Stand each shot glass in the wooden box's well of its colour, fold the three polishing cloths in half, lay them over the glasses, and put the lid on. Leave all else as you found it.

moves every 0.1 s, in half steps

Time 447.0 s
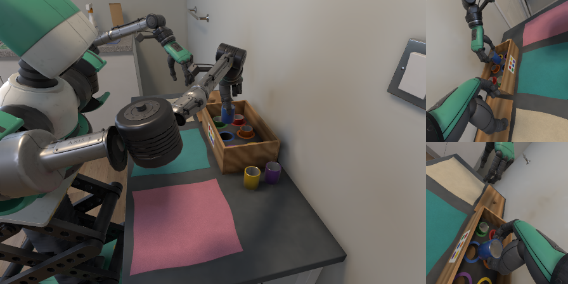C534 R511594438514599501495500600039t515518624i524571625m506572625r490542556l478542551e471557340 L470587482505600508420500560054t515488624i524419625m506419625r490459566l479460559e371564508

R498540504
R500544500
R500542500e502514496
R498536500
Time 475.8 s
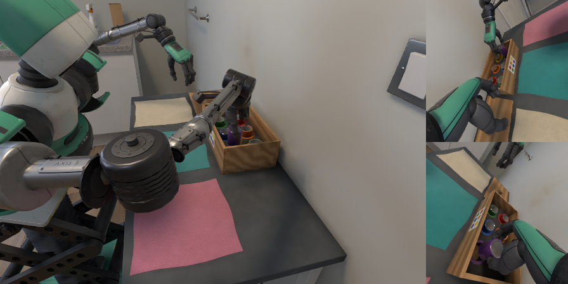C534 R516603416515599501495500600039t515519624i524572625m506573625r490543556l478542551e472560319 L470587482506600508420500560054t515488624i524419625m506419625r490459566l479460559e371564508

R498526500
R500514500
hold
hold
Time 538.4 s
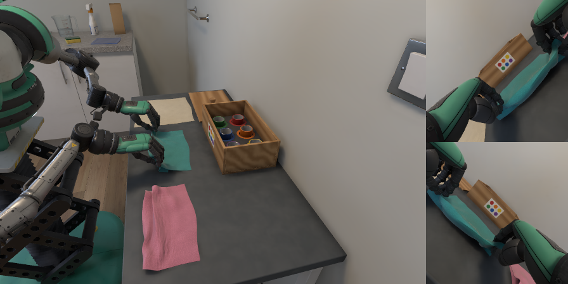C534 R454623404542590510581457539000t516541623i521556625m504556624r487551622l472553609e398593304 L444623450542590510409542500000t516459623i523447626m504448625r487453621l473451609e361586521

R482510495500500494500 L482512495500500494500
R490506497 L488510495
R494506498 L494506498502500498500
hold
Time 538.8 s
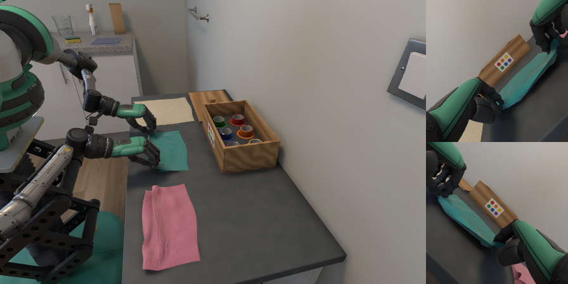C534 R451625403545588511580454539000t516541623i521556625m504556624r487551622l472553609e395593303 L441625449546588511411546500000t516459623i523447626m504448625r487453621l473451609e359587521

hold
hold
R500498500500500498500t501515494i500490496m500497499r500502500l500502500 Lt502485494i497511495m500503498r500498501l499498500
Rt500500499i500502499m500506500r500509500l499510501 Lt500500499i498498499m500493500r500491501l497489501
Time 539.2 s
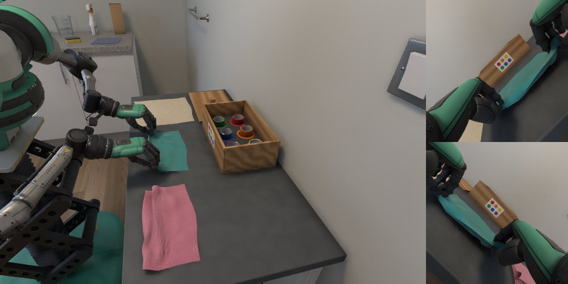C534 R451625403546588511580454539000t516541623i521556625m504556625r487552622l472554609e395593303 L441625449546588511411546500000t515458623i522446626m504447625r487452622l472450609e359587521

Rt499484501i500514500m500516501r500519501l499519501 Lt500517502i499485500m500486501r499481501l498476501
Rt499477502i500516500m500514500r500522500l500519500 Lt500523502i499483500m500483501r500478500l501475500
Ri500516501m500514501r500515500l501513499 Lt500522502i499484500m500486501r501485500l502483499
Rm500507500r500507499l501508499 Lt500511500i499489499m500489500r501491499l502492499
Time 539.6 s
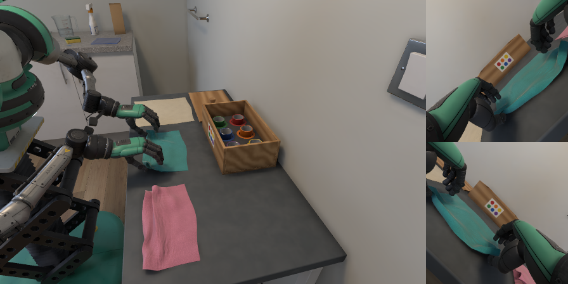C534 R451625403546588511580454539038t515520625i521573625m504573625r487574622l472575609e395593303 L441625449546588511411546500036t515480624i521429626m504429626r488430622l472424610e359587521

Lt500504500m500494500r500494500
Li500497500
hold
Lr500499500
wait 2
R496500500 L496498500
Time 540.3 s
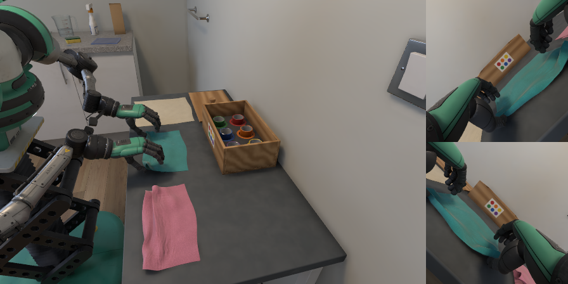C534 R451625403546588511580454539042t515518625i521575626m504575625r487575621l472578609e395593303 L441625449546588511411546500042t515482624i521425625m504425625r488425622l472422610e359587521

R494498500e504494498 L494496500
R490496497 L490494497
R486492497 L486492497
R484492497500500502500 L484492497498500500500
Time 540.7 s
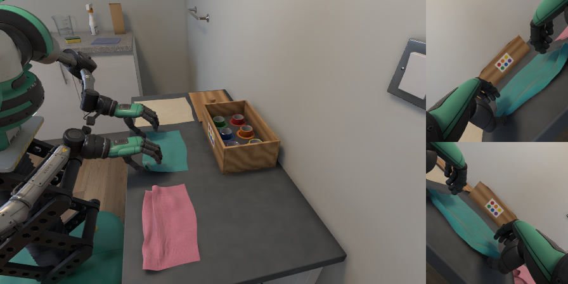C534 R449624402546588511580454539042t515518625i521575626m504575625r487575621l472578609e395592302 L439624449546588511411546500042t515482624i521425625m504425625r488425622l472422610e358587521

R486490497 L486488497
R490488499500500504500 L490486499500500502500e504490506
R494486502500500506500 L494482502500500506500
L498476504497500510500
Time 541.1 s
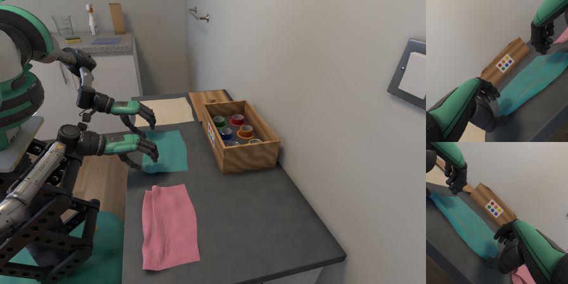C534 R446622402544589511581456539042t515518625i521575626m504575625r487575621l472578609e395592302 L436622448544589510410544500042t515482624i521425625m504425625r488425622l472422610e358585522

R500496500 L500482504
hold
hold
hold
R504498502498500502500t500496500i500505500m500505500r500505500l500505500 L504498502500500502500t500505500i500495500m500494500r500494500l500494500
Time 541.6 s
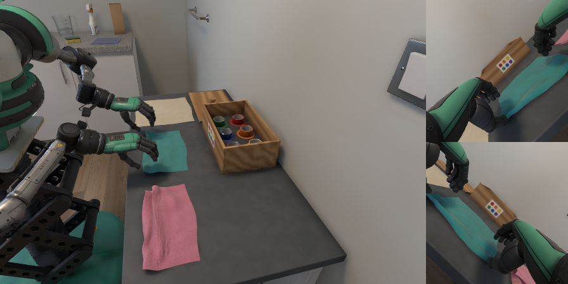C534 R446621402543590511581456539042t515518625i521575626m504575625r487575621l472578609e396592302 L436619449541591509409542499042t515482624i521425625m504425625r488425622l472422610e358584523

R510494507498500504500t500490500i500510500m500510500r500511500l500509500 L510496505498500506500t500511500i500489500m500489500r500489500l500489500
R517490511497500510500t500485500i500515500m500515500r500515500l501511500 L519492511497500510500t500516500i500484500m500484500r500485500l501489499
R527488515497500514500t500486500i500513500m500513500r500513500l501509499 L527490517497500514500t500513500m500488500r500487500l501492498
R537482524495500518500l501505499 L537486526497500518500i500493500l500494498
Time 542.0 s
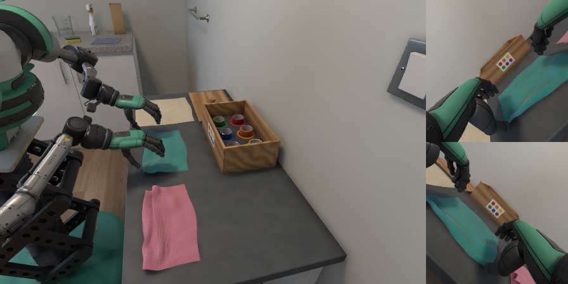C534 R450620404537592509584462540070t515505625i521590626m504589625r487590622l473590609e399593305 L439618451535593508406535499071t515496625i521410626m504410626r487410622l473411609e360582524

R542480530495500522500l500505498 L542484532495500520500
R544480542495500524500 L542484544495500522500
R539482552495500522500 L535486554495500520500
R527486563495500518500 L525490563495500516500
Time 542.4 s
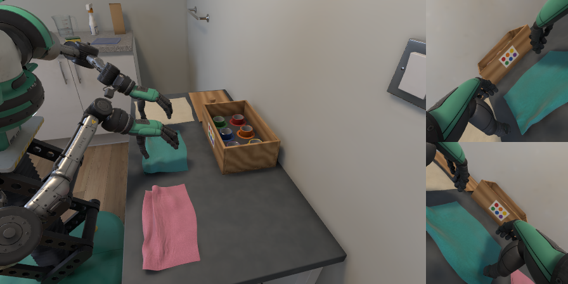C534 R458616413522597505588478541077t515500625i521593626m504593625r487593622l473592608e410597318 L447616459521598505402521498077t515499624i521407626m504408626r487407622l472406607e362576526

R518490571495500516500e547512589 L516494573497500514500
R510494577497500514500e541508590 L510496579497500512500
R508496581497500510500e533504590 L508498581497500510500
R506498582497500510500e527502590 L506498580497500510500
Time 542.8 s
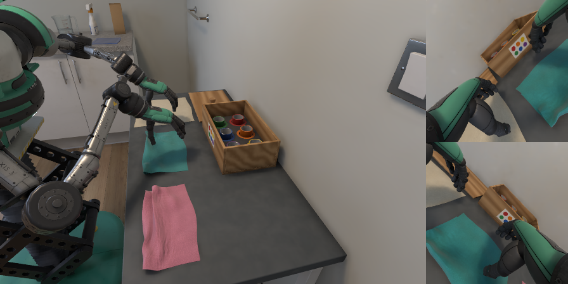C534 R461615428512599502590489542077t515500625i521593626m504593625r487593622l473592608e418599337 L450615475512599503401512497077t515499624i521407626m504408626r487407622l472406607e356567531

R506498582499500510500e521496587 L504498580497500510500
R502498580500500508500e516494583 L500500578498500508500
R496500580500502506500e510492581 L494500578500500506500
R488500579500502504500 L488502577500500506500
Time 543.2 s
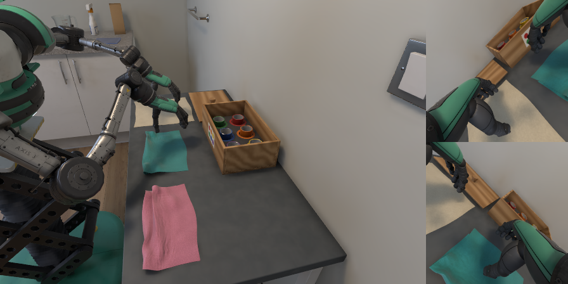C534 R461615445505600501591495542077t515500625i521593626m504593625r487593622l473592608e422598355 L450615492506600501400506497077t515499624i521407626m504408626r487407622l472406607e349560533

R482500579500500502500 L484502579
R480502577500498502500 L480502579500500504500
R480504577500500502500e498484568 L478502577
R478504579e507470564 L478502575500500502500
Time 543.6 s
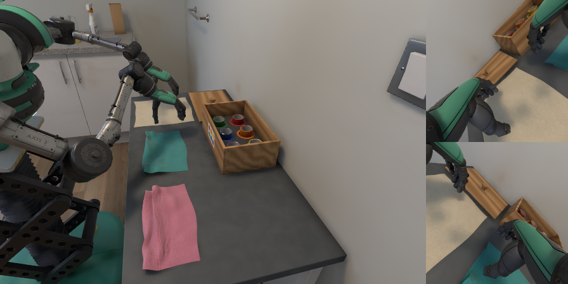C534 R457616462503600500591498542077t515500625i521593626m504593625r487593622l473592608e422595371 L446615508503600501400503497077t515499624i521407626m504408626r487407622l472406607e341554534

R478504577500500502500e515456559 L478506575500500502500
R480510569e515452549 L478512567500498502500
R485520559e512456543 L481520555500498502500
R487524547e508466532 L484524541500500502500
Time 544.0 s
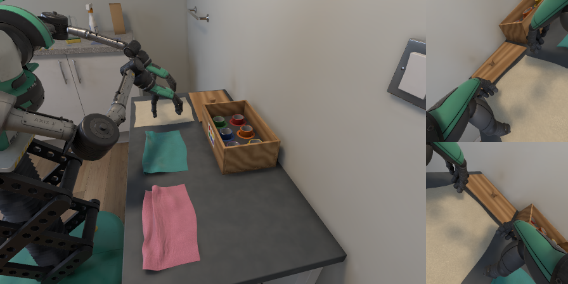C534 R453619477502600499591499542077t515500625i521593626m504593625r487593622l473592608e425586382 L442618522502600500400502497077t515499624i521407626m504408626r487407622l472406607e336549534

R490522536e505474524 L486524531
R493516524e503482516 L491520520
R497510514e504486508 L495512510
hold
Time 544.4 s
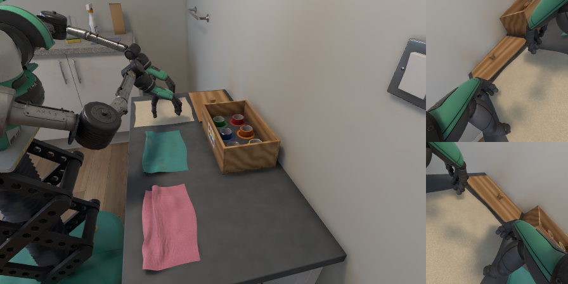C534 R451622483502600500591499542077t515500625i521593626m504593625r487593622l473592608e426582386 L440622527501600500400501497077t515499624i521407626m504408626r487407622l472406607e335549534

L500500500
R500500500
hold
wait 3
L498498498
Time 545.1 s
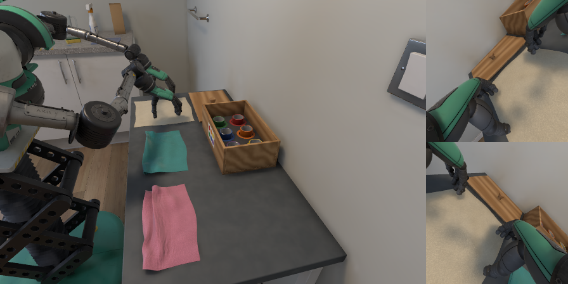C534 R451623483502600500591499542077t515500625i521593626m504593625r487593622l473592608e426581387 L440622527501600500400501497077t515499624i521407626m504408626r487407622l472406607e335549534

hold
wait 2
L500500500
R500502500e506490496 L500502500
R500504500e510486497 L500506500
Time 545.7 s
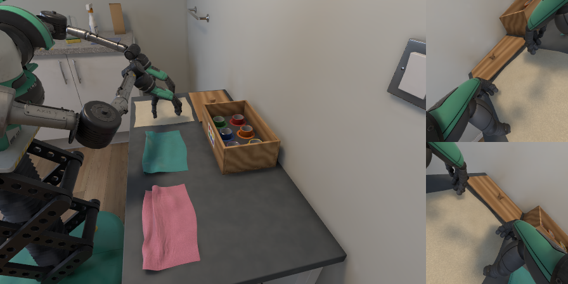C534 R451623483502600500591499542077t515500625i521593626m504593625r487593622l473592608e426581387 L440622527501600500400501497077t515499624i521407626m504408626r487407622l472406607e335549534

R500506498e508488496 L500508500
R498510498e506492496 L502512500
R498510500e504492496 L502514502
R500514500502500502500e506494496 L500518502
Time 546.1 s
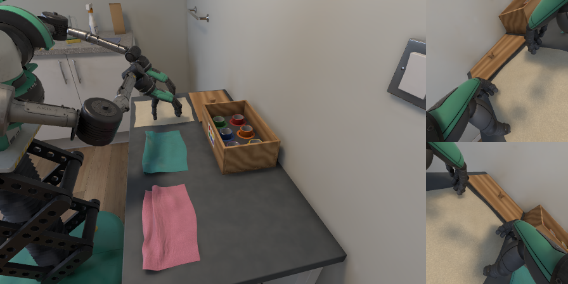C534 R451625483502600500591499542077t515500625i521593626m504593625r487593622l473592608e428579386 L440625527501600500400501497077t515499624i521407626m504408626r487407622l472406607e335550534

R500514500e506494496 L500516502
R500514498e504494498 L500516502
R500512498e504492498 L502514502
R498510498e504490498 L500512500
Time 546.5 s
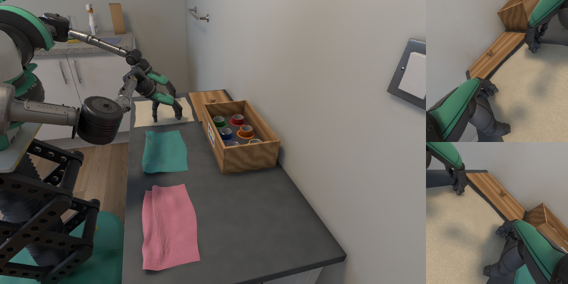C534 R451628483501600501591499542077t515500625i521593626m504593625r487593622l473592608e429577386 L440628528501600500400501497077t515499624i521407626m504408626r487407622l472406607e336551534

R498508500e504490500 L500510500
R500504500 L500506500
R500504500 L500504500
Rt500502500m500499500r500496500l499498501 L500504500
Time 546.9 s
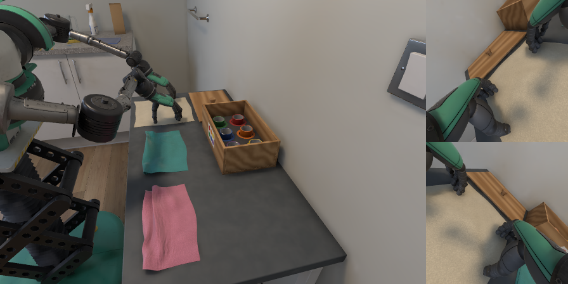C534 R451629483501600501591499542077t515500625i521593626m504593625r487593622l473592608e429576386 L440630528501600500400501497077t515500624i521407626m504408626r487407622l472406607e337552534

Rt500507501i500498500m500498500
Rt500510501i500496500m500497500r500496500
Rl500499500 Lm500499500
hold
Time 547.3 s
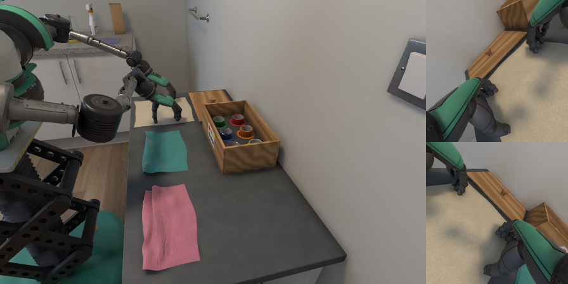C534 R450629483500600501591499542073t515503625i521589626m504591625r487588622l472590609e429576386 L440630528501600501400501497077t515500624i521407626m504408626r487407622l472406607e337552534

Rt501506500m500498500r500498500l500499500
Lt500497500i500502500m500503500r500502500l500502501
Rt501514500i500496500m500496500l500499500 Lt500491500i500507500m500508500r500507500l500508502
Rt501523499i500490500m500493500r500499500l500498500 Lt500488500i500511500m500512500r500511500l500511502
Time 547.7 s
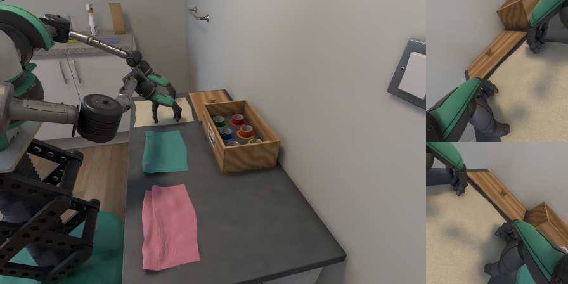C534 R450629483500600500591500542067t515506625i521587626m504589625r487587622l472588609e429576386 L440630528501600501400501497071t515498624i521412626m504411626r487411622l472411609e337552534

Rt501523498i500490500m500492499r500498500 Lt500487500i500511500m500512500r500511500l500511501
R504504500500500498500t501522497i500491499m500492499r500496500l500496500 Lt500487500i500510500m500510500r500510500l500504500
Rt502521495i500488498m500488499r500490500l500491500 Lt501499501i500504500m500505500r500505500l500504500
Rt501516496i500488498m500488499r500487500l500488500 Lt501496500m500502499r500506500l500505500
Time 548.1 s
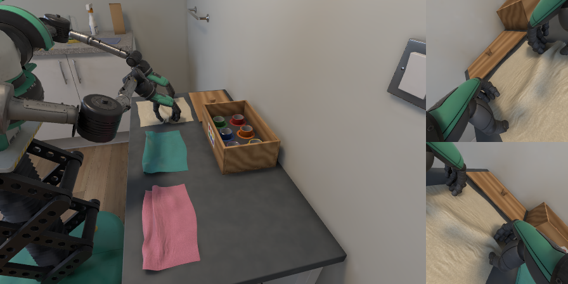C534 R451629483501600501591499542028t516532622i521573625m504577624r487580622l472581609e429576386 L440630528501600501400501497056t514493625i521422626m504421626r488422622l472419609e337552534

Rt501508498m500490500r500488500l500489500 Lt501486499i500505499m500503499r500505500l500506500
Rt499499501i500495500m500494500r500490500l500491500 Lt502476497i500510498m500505498
Rt499495502m500496500r500493500l500493500 Lt502473497i500512498m500506499
Rt499494502i500500501m500497500r500495500l500494500 Lt502476496i500511498m500508499r500504499l500504500
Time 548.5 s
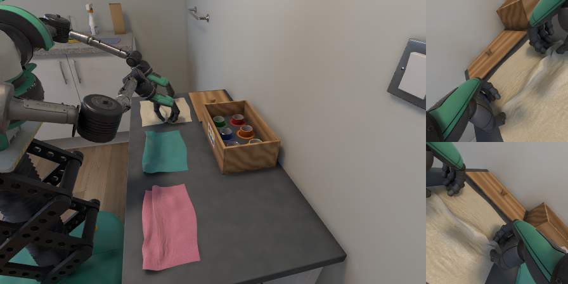C534 R451629483501600501591499542020t516533622i521567624m504569624r487567622l472569609e429576386 L440630528501600501400501497028t516473623i521432624m504427624r488426622l472424609e337552534

Rt499495502m500497501r500496500l500496500 Lt500507501i500493501m500498501r500497499l500497500
Rt500495502i500501501r500497500l500497500 Lt499515503r500496500
Rt500495501r500497500l500498500 Li500488502m500494502
Rm500497500r500497500l501497500 Lt499513502
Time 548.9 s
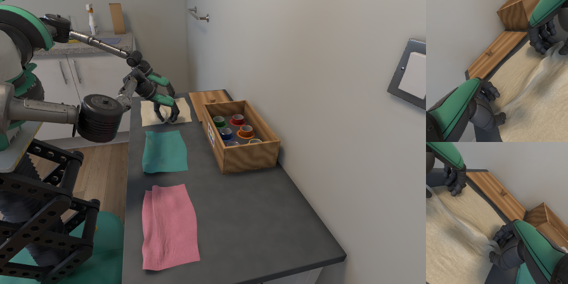C534 R451629483501600501591499542023t516530623i521567625m504568625r487563622l472566609e429576386 L441630528502600501400502497038t515477624i521424625m504424625r488423622l472422609e337552534

Lt500512501i500499501
R500500500 L500500500t500512501i500501500
hold
Lt500509500
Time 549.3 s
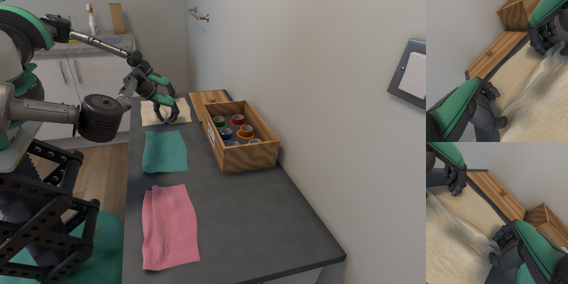C534 R451629483501600501591499542024t516528623i521567625m504567625r487562622l473564609e429576386 L441630528501600500400501497046t515485625i521424625m504423626r488423622l472422609e337552534

Lt500506500m500501500
Lt500504500
Lt500502500
Lt500501500
Rt500501501i500499500 Lt500498500i500503500m500504500r500504500l500502500
Rt500508499i500495499m500496499 Lt500495500i500505500m500506500r500505500l500504500
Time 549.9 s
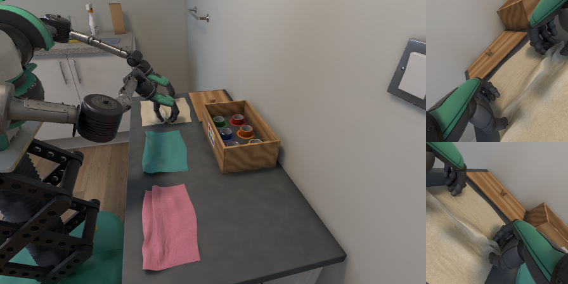C534 R451629483501600501591499542024t516528623i521567625m504567625r487562622l473564609e429576386 L441630528501600500400501497047t515487625i521424625m504425626r488424622l472422609e337552534

R500502500t501516496i500491498m500494498 L500502500t500494500r500505500
Rt502521493i500489497m501493498r500499500l500499500 Li500505500m500506500r500506500l500504500
Ri500491497m501494498r500498500l500498500 Lt500494500i500505500m500506500r500506500l500504500
Rt501510497i500493498r500497500l500497500 Lt500493500i500505500m500506500r500506500l500505500
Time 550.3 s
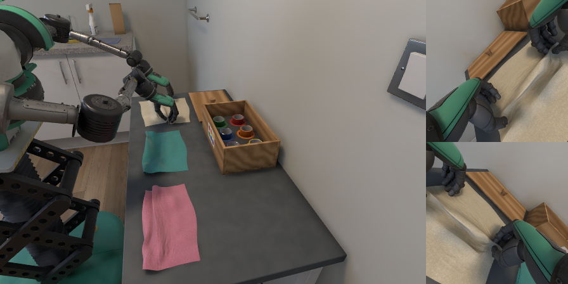C534 R451629483501600501591499542001t517543620i521560624m504560623r487561622l473563609e429576386 L440630528501600501400501497038t515485625i521431625m504433626r488431622l472427609e337552534

R500500500m500497499 Lt500492499i500505500m500506499r500506500l500505500
Ri499493498m500496499r500498500l500498500 Lt500497499i500505500m500506499r500506500l500505500
Rt500508497i499491498r500498500l500498500 Li500505500m500506500r500506500l500506500
Rt500509496i499491497m500495499r500498500l500498500 L502502500i500505500m500505500r500506500l501506500
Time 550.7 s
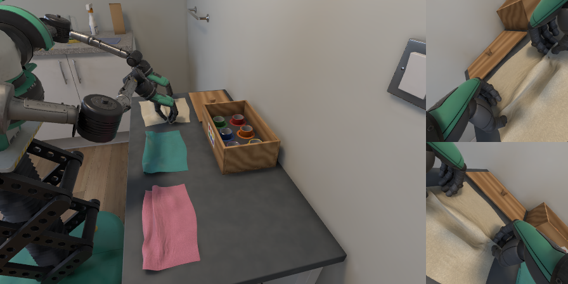C534 R451629483501600501591499542001t517544620i521560624m504559624r487558622l473560609e429576386 L440630528501600501400501497030t515483624i521437626m504440625r488439622l472433610e337552534

Ri500490497m500495499r500498500l500498500 Li500506500m500505500r500506500l501506500
Rt501510496m500495499r500498500l500498500 Li500506500m500505500r500506500l500506500
Rm500495499r500498500 Li500507499m500505500r500506500l500506500
Rt501511496i499490497m500494498 Li500509499m500505500r500506500l500506500
